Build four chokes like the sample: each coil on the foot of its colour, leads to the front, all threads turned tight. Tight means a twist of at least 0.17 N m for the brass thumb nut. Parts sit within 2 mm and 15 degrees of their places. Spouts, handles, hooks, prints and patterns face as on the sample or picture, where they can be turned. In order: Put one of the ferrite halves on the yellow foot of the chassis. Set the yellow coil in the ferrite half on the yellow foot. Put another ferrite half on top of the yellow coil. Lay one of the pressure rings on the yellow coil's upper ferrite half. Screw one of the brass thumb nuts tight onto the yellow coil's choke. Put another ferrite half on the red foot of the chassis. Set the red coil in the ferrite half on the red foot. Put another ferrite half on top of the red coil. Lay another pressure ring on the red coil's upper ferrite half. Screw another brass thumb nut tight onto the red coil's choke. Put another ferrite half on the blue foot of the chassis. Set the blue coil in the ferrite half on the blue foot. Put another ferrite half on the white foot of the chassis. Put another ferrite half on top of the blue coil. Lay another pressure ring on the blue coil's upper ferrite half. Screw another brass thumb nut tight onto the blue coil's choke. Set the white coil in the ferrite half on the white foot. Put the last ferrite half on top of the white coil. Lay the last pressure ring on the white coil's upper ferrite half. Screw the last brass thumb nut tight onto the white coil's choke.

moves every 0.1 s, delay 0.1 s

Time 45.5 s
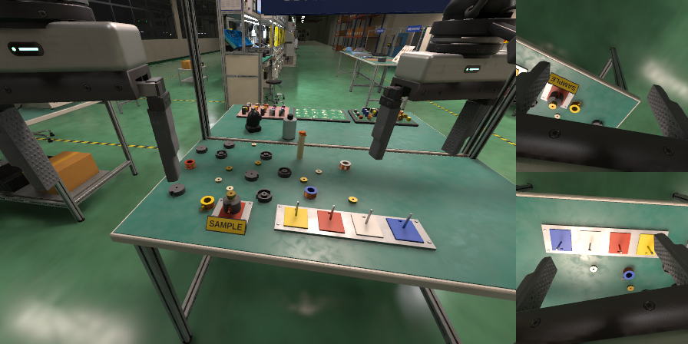C533 R560533320500600500401501488110e607482265 L465527295500600500401500488110e402484262 E493533

hold
R505500498500501500500 L496502502
R514500495500502500500 L489505504
R525500490500503501500 L480510507
R534500484500504500500 L472514509
R538500480500505500500 L468516511
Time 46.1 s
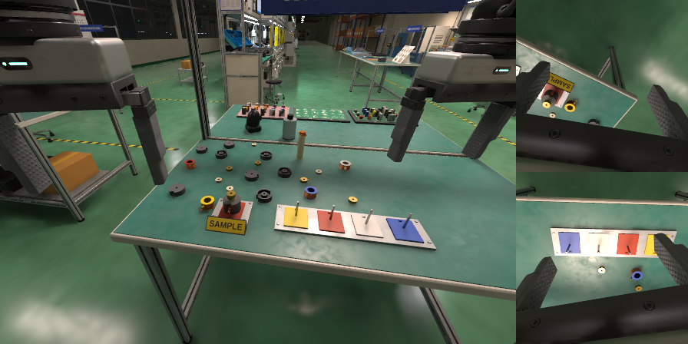C533 R568533317500600500400500492110e611485261 L459530297500600500401500488110e399487261 E493533

R539500477499505500500 L467516511
R538500475499505500500 L467516512
R537500474500506499500e521534478 L467516512e485515490
R532500475500505499500e516529478 L473513510e489511491
R526500478499504499500e511523482 L482508506e493507494
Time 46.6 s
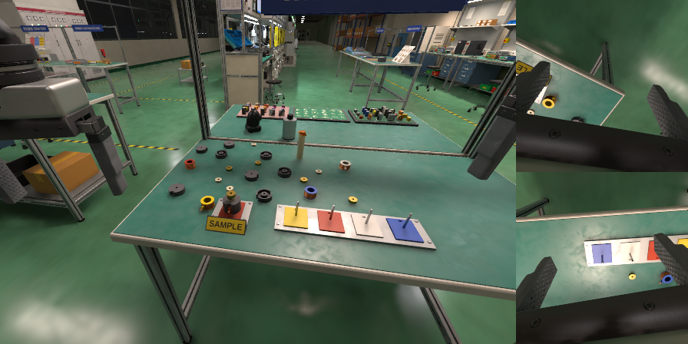C533 R588533304499600501400499501110e625502249 L441538303500600500401500488110e389496257 E493533

R522500481499503499500e508519485 L488506504
R520500482499503499500e505511481 L492504503
R518500483500503500500e502503477 L496502502
R514500486500503500500e500499479
R508500492
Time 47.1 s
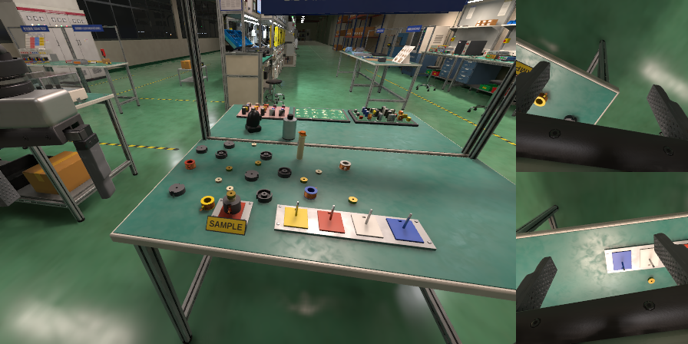C533 R599533294499600501400499507110e629511238 L436541305500600500401500488110e386499255 E493533

hold
hold
hold
B501500498
B506500490
L500500500 B514500477
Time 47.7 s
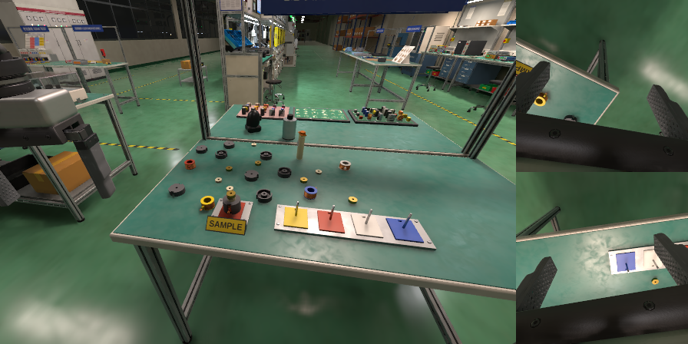C533 R600533293500600500400500508110e629511235 L437541305500600500401500488110e386499255 E493533

B522499463
B529499451
R501500500 L501500501 B535498441
B540498433
B543497428
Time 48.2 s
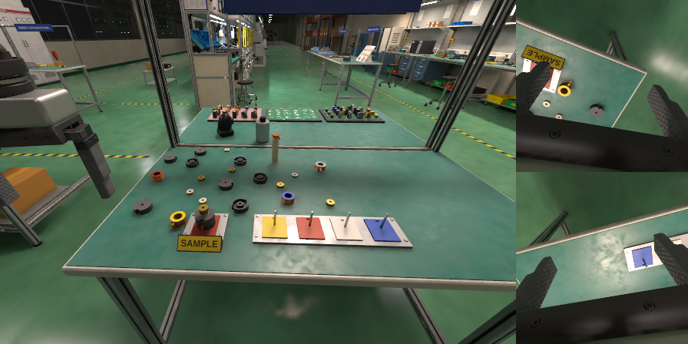C533 R600533293500600500400500508110e629511234 L437541305500600500401500488110e387499260 E493533

L501500501 B545497425
L501500500 B545497425
B543497428
B540497433
B535498440
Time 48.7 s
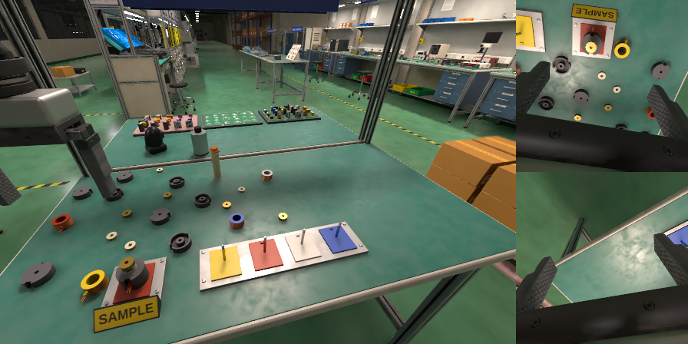C533 R600533293500600500400500508110e629511235 L437541305500600500401500488110e387499255 E493533

B529498450
B522499462
B515500475
L499500499 B507500488
R499500500 L498500498
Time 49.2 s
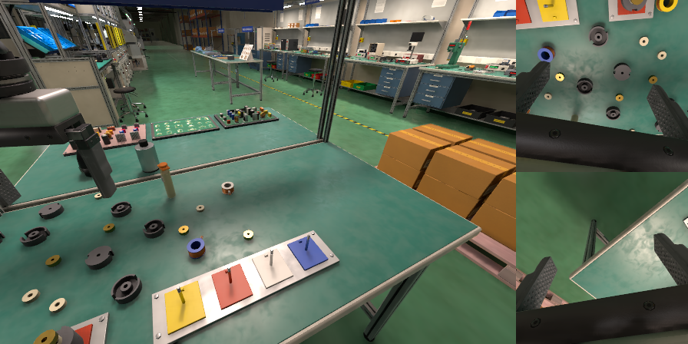C533 R600533293500600500400500508110e628511235 L437541305500600500401500488110e386499255 E493533

hold
hold
L500500501
hold
hold
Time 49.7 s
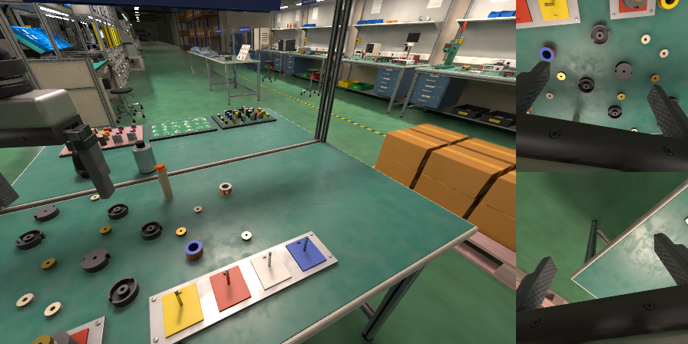C533 R600533293500600500400500508110e629511235 L437541305500600500401500488110e386499255 E493533

E501500
E514505
E542516
E574528
E597537
E600538
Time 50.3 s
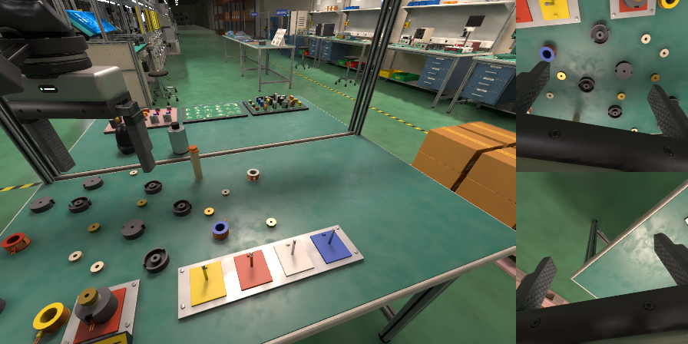C537 R610531274500600500404500527110e628509212 L452539317500600500400500507110e393498278 E504537

E582531
E551519
hold
hold
hold
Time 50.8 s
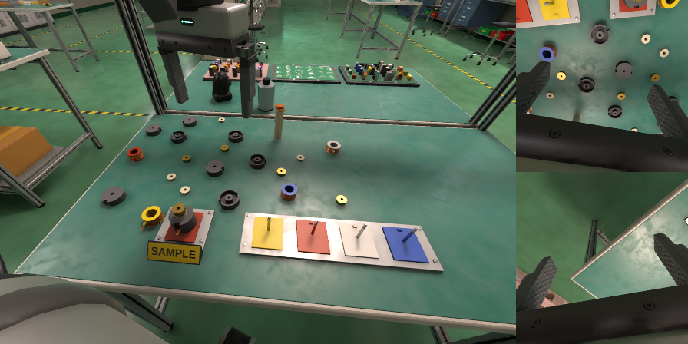C544 R619529237500600500418500558110e614507172 L485537330500600500409500541110e416495313 E524545

hold
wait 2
L500510500500500500460
L500522500500501500460
L500539499500503500469
L501552498500504500500
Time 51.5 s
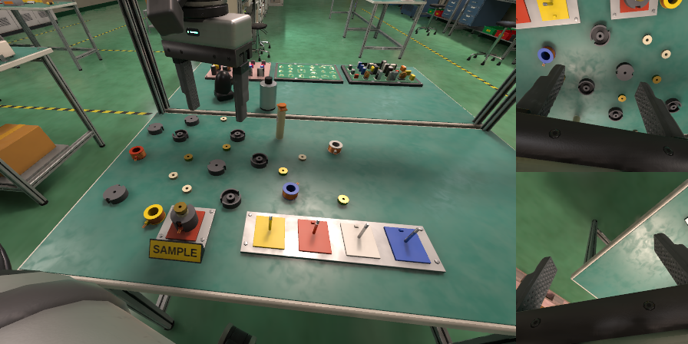C544 R619529236500600500419500558110e614507172 L486541331500600500409500542070e416497314 E524545

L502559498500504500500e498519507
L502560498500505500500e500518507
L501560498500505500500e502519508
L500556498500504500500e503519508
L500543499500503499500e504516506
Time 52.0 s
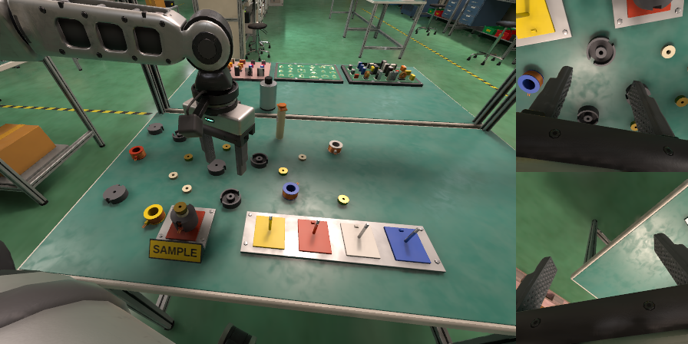C544 R619529236500600500419500558110e614507172 L486572330500600500413500549064e416507318 E524545

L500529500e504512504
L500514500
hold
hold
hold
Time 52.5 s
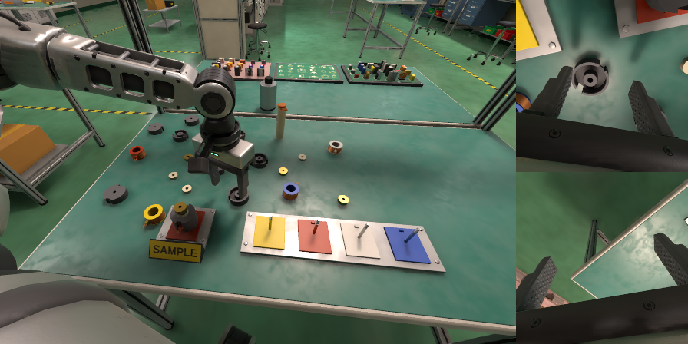C544 R619529236500600500419500558110e614507172 L486586329500600500414500551064e417512320 E524545

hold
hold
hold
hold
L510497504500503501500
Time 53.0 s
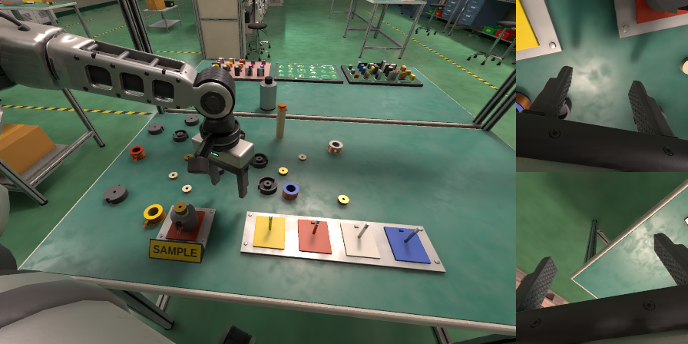C544 R619529236500600500419500558110e614507172 L486585329500600500414500551064e417512320 E524545

L521494509500506501500
L536493516500510500500
L544494520500513500500
L536502516500511500500
L521510509500507499500
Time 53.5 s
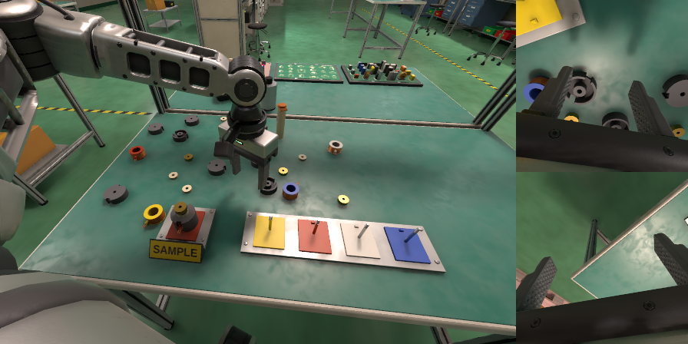C544 R619529236500600500419500558110e614507172 L500583335499600500422500563064e431511326 E524545

L508509504
L502503501501501500500
hold
hold
hold
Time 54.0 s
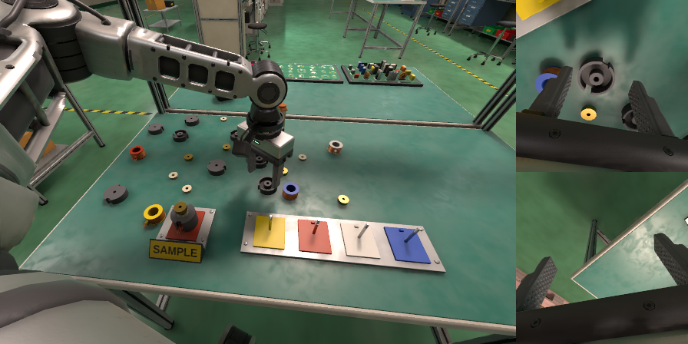C544 R619529236500600500419500558110e614507172 L506585338500600500426499568064e437512328 E524545

hold
L500500500500518500500e501499500
L501501501500533500500
L506506503500525500500
L510511505
L508515504
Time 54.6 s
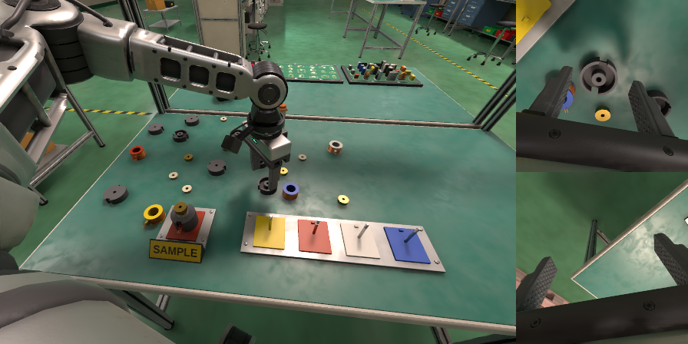C544 R619529236500600500419500558110e614507172 L507587338500600501451499587064e438513328 E524545

L503516501
L500515500e502504501
L500511500
L500506500
L500503500499500500480
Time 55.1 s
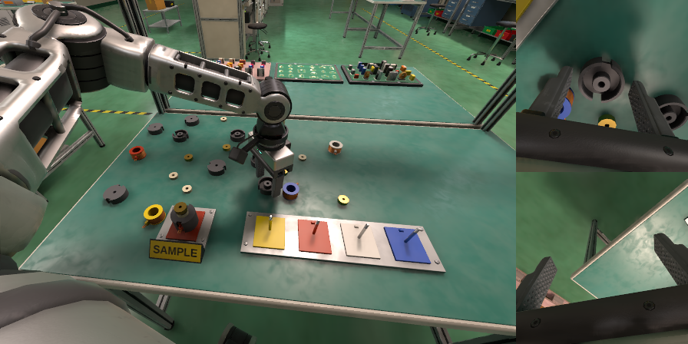C544 R619529236500600500419500558110e614507172 L509594339500600501451499587064e441516329 E524545

hold
L500500500
hold
L500498500
L500489500
L500478498500498500500
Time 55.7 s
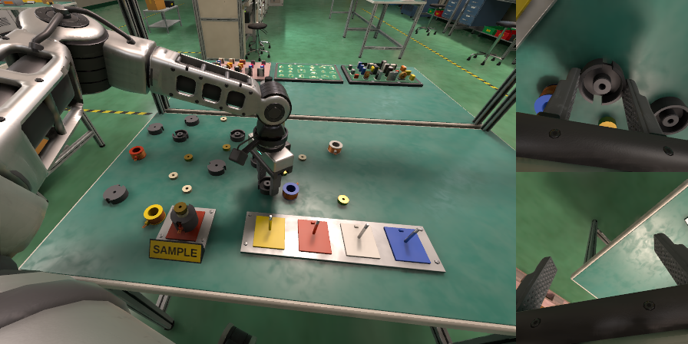C544 R619529236500600500419500558110e614507172 L509595339500600500451500587048e441516329 E524545

L500469489501489500500
L500465478500479500500e495480495
L500470467500469500500e495478494
L500477460500462500500e498480494
L500483456500459500500e501482495
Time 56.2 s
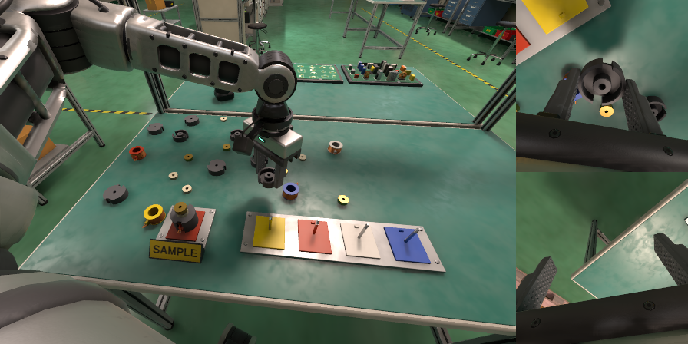C544 R619529236500600500419500558110e614507172 L509581333500600500433500575048e438508327 E524545

L500487456499459500500e504482495
L500496461499467500500e507488497
L500505470500477500500
L500509483500487500500
L500508494
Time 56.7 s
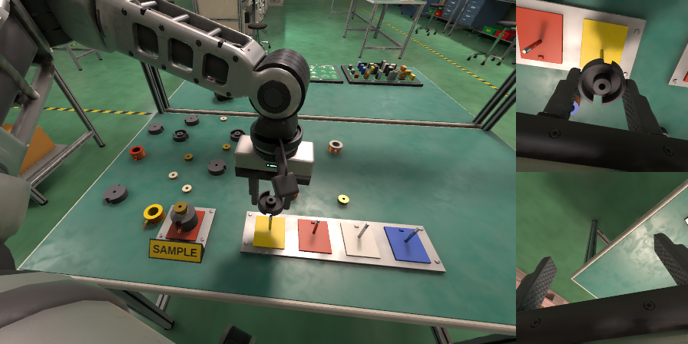C544 R619528236500600500419500558110e614507172 L508575310500600501401500514048e441500325 E524545

L500505499
hold
hold
hold
L501500500
L501502500
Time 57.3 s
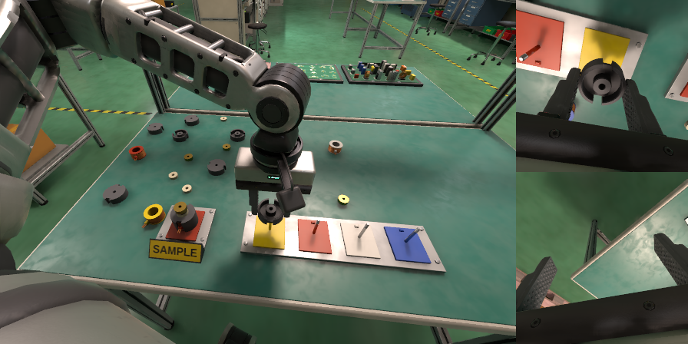C544 R619528236500600500419500558110e614507172 L508578308500600500400500510048e442501326 E524545

L501504500
L500505501
L500505501
L500505500
L500506500
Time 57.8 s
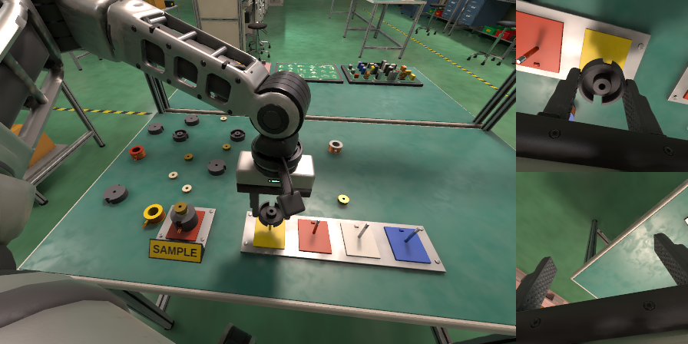C544 R619528236500600500419500558110e614507172 L509580308500600500401500510048e443502326 E524545

L500506500
L500505500
L500505500
L500505500
L500506500
